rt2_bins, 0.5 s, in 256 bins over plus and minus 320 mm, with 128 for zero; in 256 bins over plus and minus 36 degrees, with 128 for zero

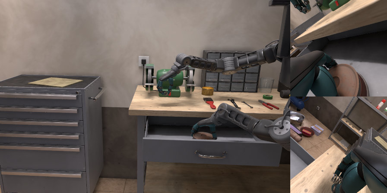R 685 -114 237, 1 1 -100, 93 36 1, 18, tips 15 31 124, 21 64 125, 4 65 125, -12 59 122. L 440 42 40, 7 -9 -99, -86 50 -10, 96, tips 16 15 121, 21 -107 123, 4 -107 125, -13 -103 122. Base. Camera 468 1322 600, 22 -94 -26, -97 -24 1

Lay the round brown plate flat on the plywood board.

0 128 128 128 128 128 128 245 128 128 128 128 128 128 128 128 128 128 128 128 128 128 150 128 128 128 10 127 129 128 128 128 128 128 128 128 128 128 128 128 128 128
